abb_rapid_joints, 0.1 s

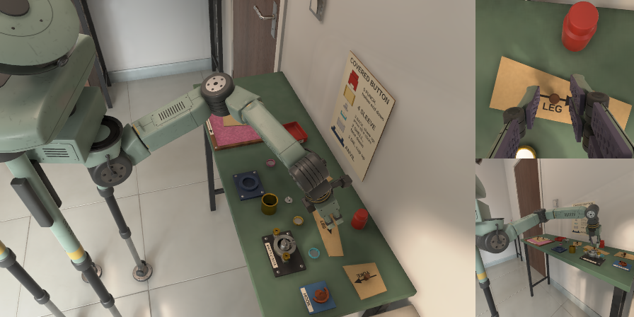R joints -33 108 89 92 97 86 -82, 841 -97 899, 39 16 -91, 37 -93 0, 32. Torso joints 583. Base. Camera 591 -670 1740, -1 68 -73, 100 2 1
MoveAbsJ [-33.0,107.6,89.2,92.4,97.3,86.3,-81.7], vmax, fine, tool0;
g_MoveTo 32.4;
Set_torso [583.5];
Set_base [0.0,0.0,0.0];

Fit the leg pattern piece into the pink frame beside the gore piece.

MoveAbsJ [-33.4,106.4,89.9,93.0,97.9,85.2,-81.8], vmax, fine, tool0;
